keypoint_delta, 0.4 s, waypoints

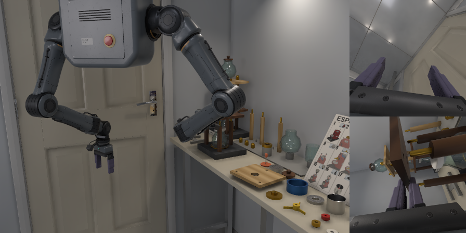R 162 360 1567, 46 0 89, 0 100 0, 12. L -363 611 1539, 0 100 0, -73 0 68, 94. Base. Camera 1357, 0 22 97, 100 2 0

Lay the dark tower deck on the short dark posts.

R498508498500512500500488500 L500499500 B500500500
